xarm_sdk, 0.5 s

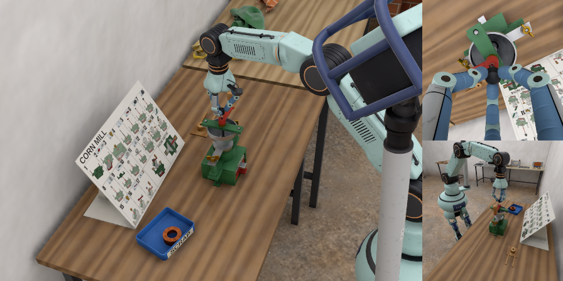R 601 73 1080, 0 -1 -100, 57 83 -1, 16, tips 0 -16 146, 15 8 146, -14 8 146. Base. Camera -318 901 2075, 56 -48 -67, -68 -73 -6
arm.set_servo_cartesian([600.9, 73.5, 1079.7, -179.6, 0.3, 145.6])
arm.set_gripper_position(98)
arm.move_thumb(0.0, -15.9, 145.5)
arm.move_index(14.7, 8.1, 145.7)
arm.move_middle(-13.8, 7.9, 145.8)
base.move(0.0, 0.0, 0.0)

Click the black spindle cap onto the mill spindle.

arm.set_servo_cartesian([601.6, 72.3, 1055.1, -179.7, 0.3, 145.6])
arm.set_gripper_position(9)
arm.move_thumb(0.0, -5.5, 140.3)
arm.move_index(0.6, 0.3, 137.7)
arm.move_middle(1.6, -0.5, 136.9)
base.move(0.1, 0.0, 0.0)
